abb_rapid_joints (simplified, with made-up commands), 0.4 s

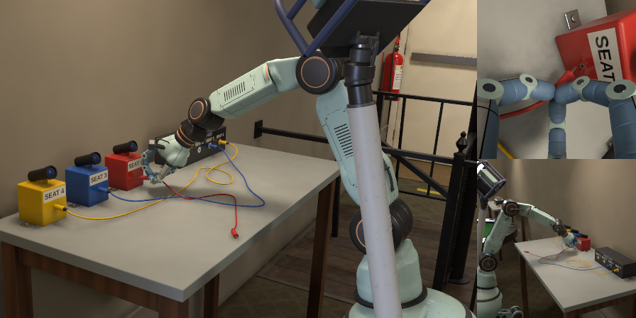R joints 3 8 100 29 23 20, 627 10 858, 62 14 -77, 58 -75 32, 3, tips 0 -10 133, 5 3 130, -10 7 133. Torso joints 27. Base. Camera -238 1186 1336, 43 -86 -27, -88 -46 5
MoveAbsJ [3.5,7.7,99.8,29.2,23.0,20.2], v10, fine, tool0;
g_MoveTo 2.8;
Set_thumb [0.0,-10.2,132.8];
Set_index [5.3,3.2,129.9];
Set_middle [-9.7,6.8,132.8];
Set_torso [26.7];
Set_base [0.0,0.0,0.0];

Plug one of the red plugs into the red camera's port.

MoveAbsJ [-0.9,0.5,102.8,1.8,26.9,51.1], v300, fine, tool0;
g_MoveTo 0.0;
Set_thumb [0.0,-7.6,130.9];
Set_index [5.4,3.5,130.2];
Set_middle [-6.2,3.7,130.0];
